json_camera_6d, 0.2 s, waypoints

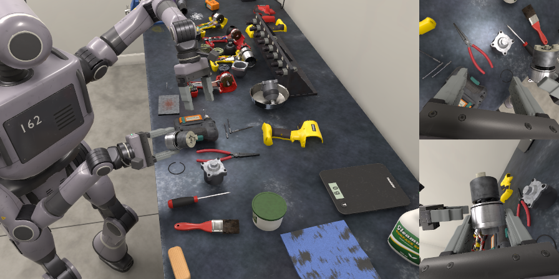R -109 4 1076, 88 -27 39, 21 96 18, 54. L -31 -115 1128, 20 92 34, -70 38 -60, 75. Camera 876, 0 -74 -67
{"right": {"position": [-0.109, 0.004, 1.076], "rotation": [0.429, 0.078, -0.900, 0.214, 0.959, 0.185], "gripper": 0.054}, "left": {"position": [-0.031, -0.115, 1.128], "rotation": [0.684, 0.116, -0.720, -0.700, 0.382, -0.603], "gripper": 0.075}}

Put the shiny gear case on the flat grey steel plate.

{"right": {"position": [-0.109, 0.003, 1.075], "rotation": [0.425, 0.076, -0.902, 0.220, 0.958, 0.184], "gripper": 0.040}, "left": {"position": [-0.070, -0.096, 1.090], "rotation": [0.755, 0.018, -0.655, -0.623, 0.332, -0.709], "gripper": 0.075}}
